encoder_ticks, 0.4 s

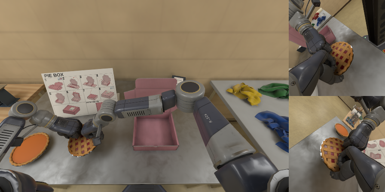R joints -14 85 -100 76 88 -42 0, 341 250 85, 0 0 -100, -1 100 0, 0, tips 16 19 125, 20 33 77, 6 34 78, -9 30 85, -21 40 96. L joints 91 64 -82 95 101 -97 -84, 340 348 87, 0 0 -100, -1 100 0, 0, tips 17 -20 125, 20 -33 76, 6 -34 78, -9 -31 85, -21 -40 95. Torso joints 552. Base. Head 0 45. Camera 115 3 616, 71 0 -71, 0 -100 0
1893,3017,906,2912,3047,1572,2044,0,16,19,125,20,33,77,6,34,78,-9,30,85,-21,40,96,3079,2773,1119,3129,3199,943,1097,0,17,-20,125,20,-33,76,6,-34,78,-9,-31,85,-21,-40,95,552,0,0,2048,2048,2559

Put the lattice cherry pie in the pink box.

1893,3057,916,2921,3082,1554,2047,0,30,27,124,19,33,77,6,34,78,-9,30,85,-20,40,96,3069,2798,1151,3144,3232,923,1129,0,27,-28,124,20,-33,76,6,-34,78,-9,-31,84,-20,-40,95,550,0,0,2048,2049,2560
